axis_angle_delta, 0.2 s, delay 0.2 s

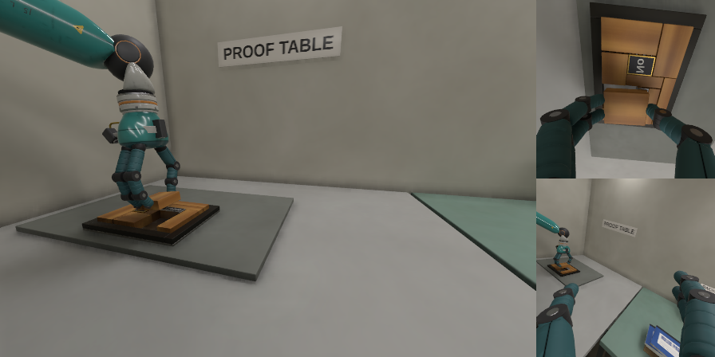R 355 -231 1268, 52 85 -7, 82 -47 33, 126, tips 0 -75 146, 12 74 147, -12 74 147. L 277 478 977, 4 -11 -99, 84 54 -2, 55, tips 0 36 146, 12 -36 147, -12 -36 147. Base. Head 46 13. Camera 173 67 1094, 68 70 -23, 72 -70 0

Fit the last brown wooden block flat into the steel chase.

right position: 0.0 0.0 0.0
left position: -1.0 -1.2 -0.8; rotation: -0.37 -0.18 -0.91 2.5; gripper: 4.0; thumb: 0.0 -1.0 -0.2; index: 0.0 0.8 -0.1; middle: 0.0 0.7 -0.1
base: 0.0 0.0 0.0
